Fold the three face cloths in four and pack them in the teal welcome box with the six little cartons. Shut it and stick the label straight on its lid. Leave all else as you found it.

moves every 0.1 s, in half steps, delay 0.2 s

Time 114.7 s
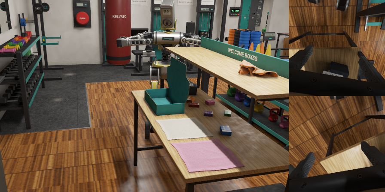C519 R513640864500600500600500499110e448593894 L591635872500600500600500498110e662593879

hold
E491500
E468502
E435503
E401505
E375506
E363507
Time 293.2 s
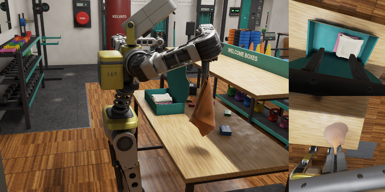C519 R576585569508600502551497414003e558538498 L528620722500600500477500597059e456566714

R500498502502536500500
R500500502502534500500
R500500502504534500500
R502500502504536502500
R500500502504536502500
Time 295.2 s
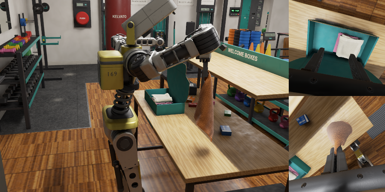C519 R576585570509600501472504404003e556533499 L528620722500600500477500597059e456566714

hold
hold
hold
hold
hold
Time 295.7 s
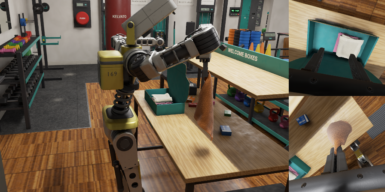C519 R576585570509600501472504404003e556533499 L528620722500600500477500597059e456566714

hold
hold
hold
L503502478496506496500
L507506454492516494497
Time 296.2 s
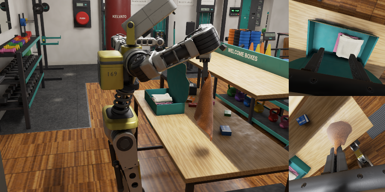C519 R576585570509600501472504404003e556533499 L528620722500600500477500597059e456566714

L510510434490524492500
L514512422486528490500
L516512416486528490500
L516512414486530490496
L516512414486530488500
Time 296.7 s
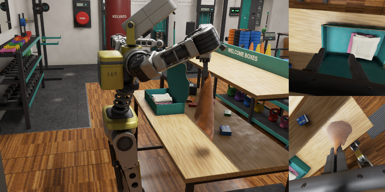C519 R576585570509600501472504404003e556533499 L530622707505599491495509599056e455565713

L516512416484530488500
L516514416484530490500
L516514416486530490496
L516514418486530488500
L516512420486528488500
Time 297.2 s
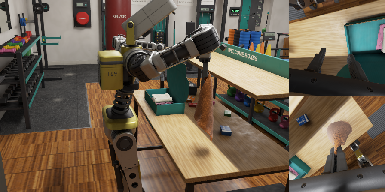C519 R576585570509600501472504404003e556533499 L535625684510597476524521595048e458567714

L514512420486528490500
L516514420486530488496
L516514422484528486500
L516514422484524482500
L518512421483520478500e530512501
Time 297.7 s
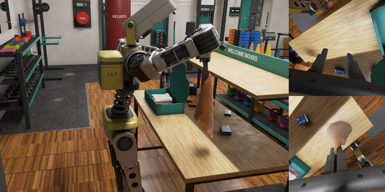C519 R576585570509600501472504404003e556533499 L539629662511591461551529581044e467571716

L520512423483518476500
L522512425483518476500
L518514423483520476497
L518514423483520476500
L520514425483518476500
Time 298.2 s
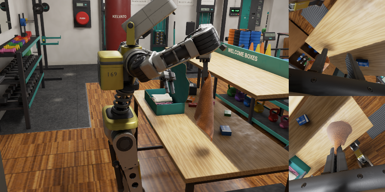C519 R576585570509600501472504404003e556533499 L544633642519581445571528565043e476576716

L520514427483518476500
L520514427481518476500
L518514427481518476500
L518514427483518476497
L520514429483518476500e545538477
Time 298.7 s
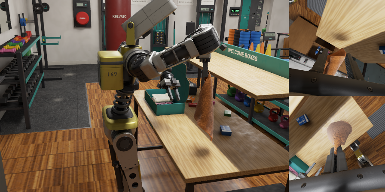C519 R576585570509600501472504404003e556533499 L549636621524566429586520547041e486586713

L520514429483518476500e543542473
L518514431483518476500e539548467
L516514434483518478500
L515512448488514482500
L511508464492510486500
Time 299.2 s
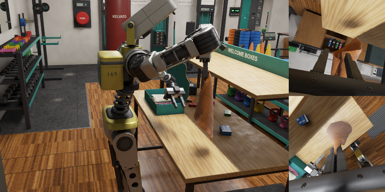C519 R576585570509600501472504404003e556533499 L554640602523549416595506529038e498598706

L506504482
L502500496498502498500
L500500502
hold
L504500498500500500505
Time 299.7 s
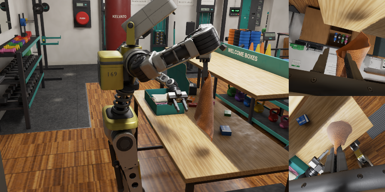C519 R576585570509600501472504404003e556533499 L556642596521542412597500523038e501605701

L524498487498500498500
L547494477494500498507
L559492472494500498500
L557492474494500498500
L536494485
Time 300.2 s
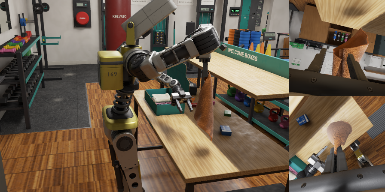C519 R576585570509600501472504404003e556533499 L562641592521539410597500523050e505607698

L512498496498498500500
L502500500
hold
hold
hold
